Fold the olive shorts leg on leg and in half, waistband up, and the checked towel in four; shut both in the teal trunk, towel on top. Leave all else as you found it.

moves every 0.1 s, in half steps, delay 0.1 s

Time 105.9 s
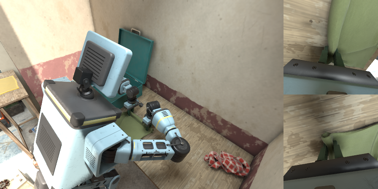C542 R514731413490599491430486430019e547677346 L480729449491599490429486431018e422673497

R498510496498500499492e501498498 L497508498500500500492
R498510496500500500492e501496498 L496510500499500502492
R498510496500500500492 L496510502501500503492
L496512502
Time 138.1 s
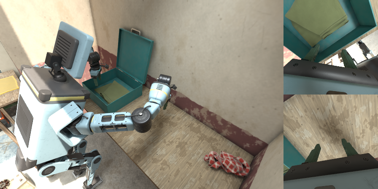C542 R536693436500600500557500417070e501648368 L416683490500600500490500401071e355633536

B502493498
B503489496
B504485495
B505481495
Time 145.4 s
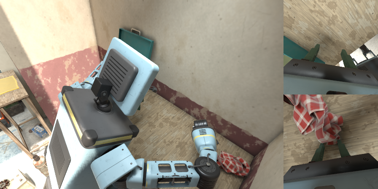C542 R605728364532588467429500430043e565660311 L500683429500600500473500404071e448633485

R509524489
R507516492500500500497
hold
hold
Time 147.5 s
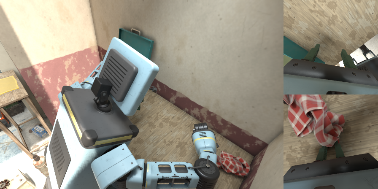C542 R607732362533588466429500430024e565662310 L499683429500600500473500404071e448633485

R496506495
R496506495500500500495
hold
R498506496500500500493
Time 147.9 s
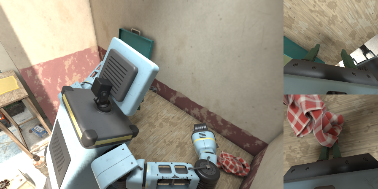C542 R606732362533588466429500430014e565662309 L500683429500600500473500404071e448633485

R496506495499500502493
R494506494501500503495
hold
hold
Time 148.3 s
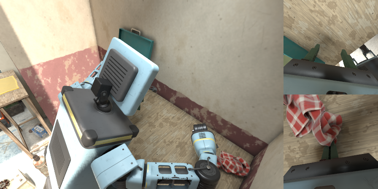C542 R605732361533588467429500430003e565662309 L500683429500600500473500404071e448633485

R499506497500500500500
hold
hold
R494488503501500503500 L500498500499502497500
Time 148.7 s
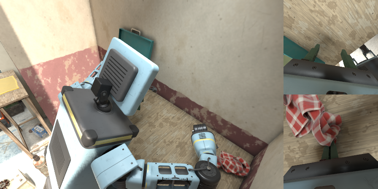C542 R605732361533588467429501430003e565662308 L499683429500600500473500404071e448633485

R488470509 L500498500499504495500
R485458514503500502500 L499496502497506494500
R482456515504500505500 L498496503497506494500
R480454514506500506500 L498498503498506492500
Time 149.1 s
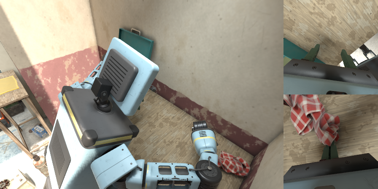C542 R603727362532589468429500430003e565660308 L499682429503600499470500405071e447633486

R480450514506500506500 L499498502496506491500
R477448515508500507500 L496498502496508491500
R474444517507502509500e498468499 L496498502497508489497
R469440517508502510500e498468496 L496498502495508488500
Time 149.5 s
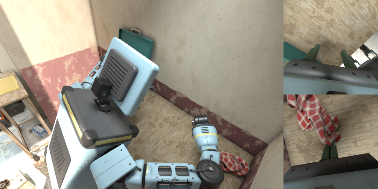C542 R598714366527592473429500430003e565655306 L499682430510599496465500407070e443634489

R465436516512500512500 L495498504494510487497
R463436515513500513500 L494498506492510486500
R460434516513500513500 L494498506492510486497
R459434515513500513500 L492500505493510484500
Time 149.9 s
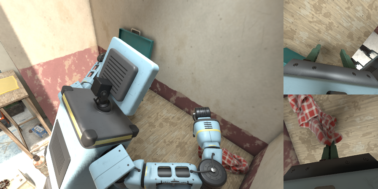C542 R591702369520596480428500430003e564649305 L498681431519598491459500409065e436637492

R459434515512500514500 L494500503491512483500
R461434514514500515500 L495498504490512485500
R461438514514500515500 L495498504492510486500
R461440514515500514500 L495500504492510486500
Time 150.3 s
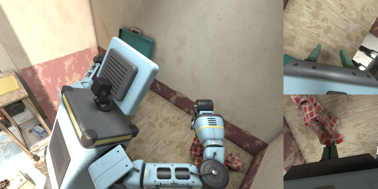C542 R581685373508599491428500430003e564645303 L496681432531594483450500413062e428641495

R460442513515500514500 L495502504491510488497
R460444513516500516500 L495500504491510488500
R461444514516500516500e494478494 L494500503491510488500
R462444513516500516500 L495500504491510488500
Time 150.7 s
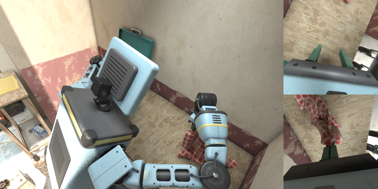C542 R572673376497600503429500430003e563641301 L495681433538589474444500417059e420646497

R461444512519500516500 L495500504489510487500
R461446512518500517500 L496500502489510487500
R461448512518500517500 L495502501490510489497
R462448513518500517500 L495500504490510489500
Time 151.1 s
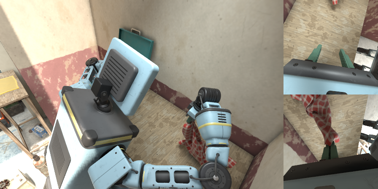C542 R563661378484598516429500430003e562638300 L494681433544583465438500422059e411651498

R464450509518500517500 L495500504490510489500
R467452508516500516500 L496500502490510489500
R470454508517500515500 L495502501490508489500
R472456509515500514500 L496502502490508489500
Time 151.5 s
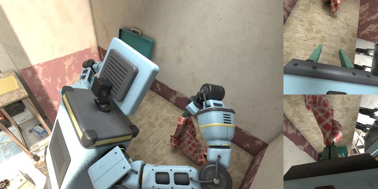C542 R556650380473592528428500430003e561637298 L493681434548576456432500427056e404655498

R472456509515500514500 L496500502489508491497
R473458507515498514500 L496500502491508492500
R474460505514500515500e496494491 L496502502491508492500
R476460505514500515500 L495502501491506492500
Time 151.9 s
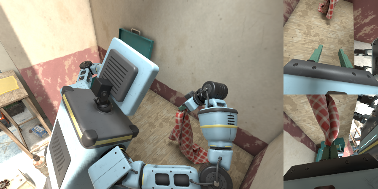C542 R550640382463585538429500430003e561637298 L492682434550569447427500431053e398657498

R476460505515500514500 L495502501491506492500
R476462505513500513500 L495502501491508492500
R478464506513500513500 L496502502491506492500
R479466504513500513500 L497502501491506492500
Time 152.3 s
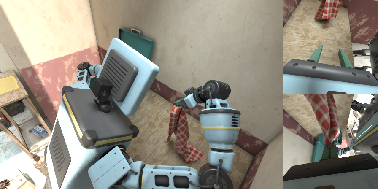C542 R544632383455576546429500430003e560636296 L491682435551562440424500435053e394660497

R480466502513500513500 L497502501491506492497
R482466503513500513500 L497502501491506492500
R485470502512500512500 L497502501491504495500e488498497
R490482501508500507500 L497502501495502497500
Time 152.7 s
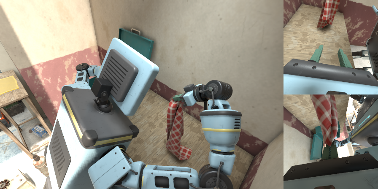C542 R540624383448567553428500430003e561636295 L491683435552554434421500439050e390662496

hold
R500500500
hold
hold
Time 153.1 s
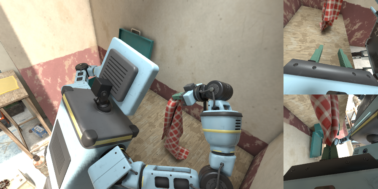C542 R539623383446564555429500430003e560637294 L490683435552553433421500439050e389661496

hold
hold
hold
hold
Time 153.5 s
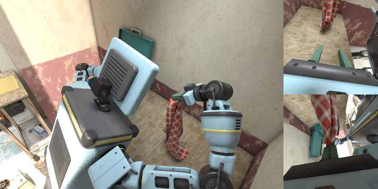C542 R539623383447564555429500430003e560637295 L490683435552553433421500439050e389661496

L497502501
hold
L500500500
hold
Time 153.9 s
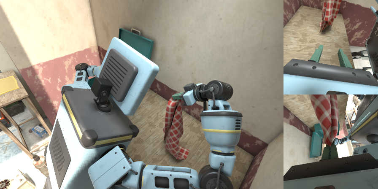C542 R539623383447564555429500430003e560637295 L490683435552553433421500439050e389661496

hold
hold
hold
hold
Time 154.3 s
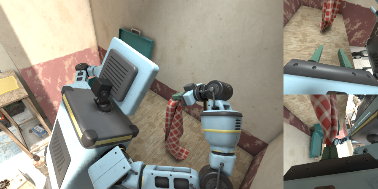C542 R539623383447564555429500430003e560637295 L490683435552553433421500439050e389661496

hold
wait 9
R500498500 L500498500
R498488499e504500509 L500488500e503504499
R498474499e504496516 L500474500e504500498
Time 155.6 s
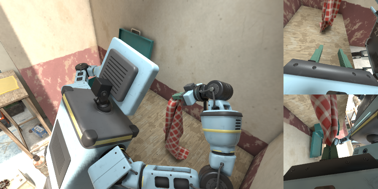C542 R539623383447564555429500430003e560636295 L490683435552553433421500439050e389661496

R498462499e505486519 L500462500501500498500e502492497
R498452499501500498500e500474519 L500452500e502482497
R497448498e499468518 L500448500e505480496
R498454499e497468512 L498454499e503478495
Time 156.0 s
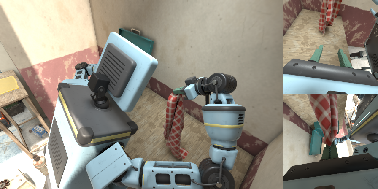C542 R539613383447564555429501430003e561633299 L490673435552553433421501439050e390659495

R498454499e495464509 L500454500501500498500e501472494
R498458499e494464506 L500458500e500470493
R498454499501500498500e492460505 L500456500e500470493
R498458499e489460503 L498458499e500470493
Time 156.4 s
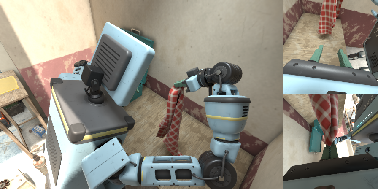C542 R538603382447564555429501430003e560625301 L490663435552553433421502439050e390654494

R498460499e489462503 L499460497e501472491
R498460499e487462502 L500462500e499472490
R498460499e486460501 L500462500501500498500e498472487
R500464500e483462501 L500464500e498474487
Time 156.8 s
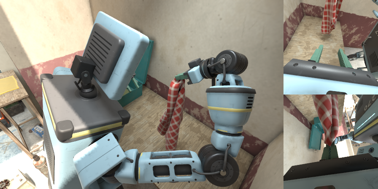C542 R538593382448564556429502430003e557616302 L490653435552553433421502439050e390647492

R500462500e480462502 L500462500500500500500e500476484
R503466502e477462503 L500466500e502482480
R505474503e475466504 L502474501499500502500e502486478
R509490505499500502500e476478505 L502490501498500503500e502496478
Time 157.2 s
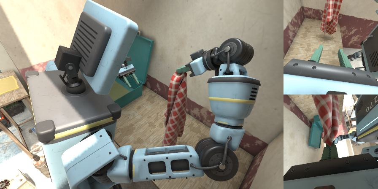C542 R538586382447564556429502430003e553608302 L490646435553553433421503439050e390642489

R509504508498500503500e488496509 L502504501498500503500e505512484
R508510507 Le504516493
L502504501
hold
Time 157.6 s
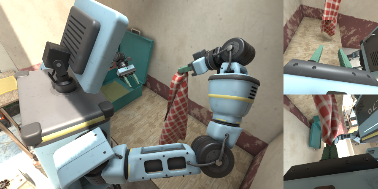C542 R540586384446564554429499430003e550606304 L490646435551553432420499439050e391644485

hold
hold
hold
R500498500495506504500
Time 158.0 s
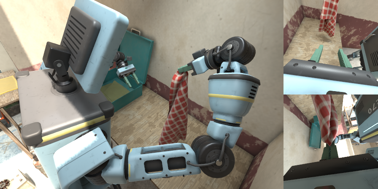C542 R539585383446564555429500430003e550606304 L490646435551553433420500439050e391644485

R498498499490510508500
R498498499489512510500
R500500500488514509500
R500500500487516511500
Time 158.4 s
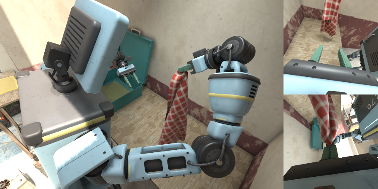C542 R539586383447565554424491436003e550605303 L490645435551553433420500439050e391643485

R500500500486516512500
R500500500486516512500
R500500500486518512500
R500498500485518514500
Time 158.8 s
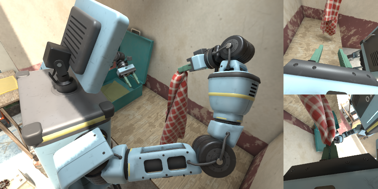C542 R540586384447566554419479446003e550604303 L490645435551553433420500439050e391643485

R499498502485518514500
R499500502483520513500
R500502500482522515500
R500500500482522515500
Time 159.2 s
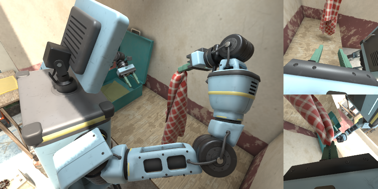C542 R540586384448568553414463464003e550602302 L490645435552553433420500439050e391643485

R500500500481522517500
R499500502481524517500
R501502503481524517500
R502502501481524517500
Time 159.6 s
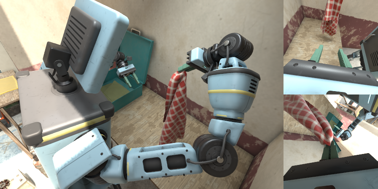C542 R540587384449569552415449485003e549600302 L490645435552553433420500439050e391643485

R500500500481524517500
R500500500483520513500
R500500500488516509500
R499502502490514508500
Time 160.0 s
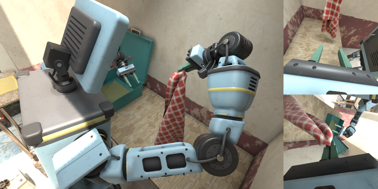C542 R540587384450571550421439506003e549599301 L490645435552553433420500439050e391643485

R500500500490514508500
R500500500489514510500
R500500500489514510500
R502502501489514507500
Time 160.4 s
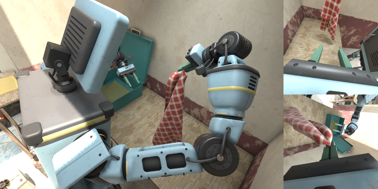C542 R540587384451571550426435520002e549598301 L490645435552553433420500439050e391643485

R502500501489514507500
R500500500490514508500
R500500500490514508500
R500500500489514510500
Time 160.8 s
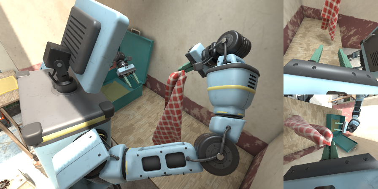C542 R540587385452572550433433532002e548597301 L490645435552553433420500439050e391643485

R499500502489514510500
R499500502490514508500
R500500500490514508500
R500502500488514509500
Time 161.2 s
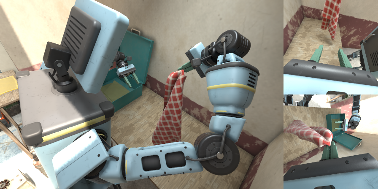C542 R540587385452573549442432544002e548596300 L490645435552553433420500439050e391643485

R500502500488514509500
R500500500490514508500
R500500500490514508500
R500500500490516508500
